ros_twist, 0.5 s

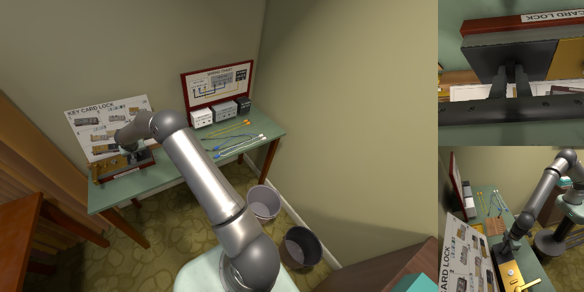R 736 224 855, 43 0 -90, 0 100 0, 12. Camera 4 112 1531, 62 -32 -72, -47 -88 0

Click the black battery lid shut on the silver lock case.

twist: {linear: {x: 0.001, y: 0.001, z: 0.007}, angular: {x: 0.01, y: 0.01, z: 0.00}}
gripper: {position: 0.032}
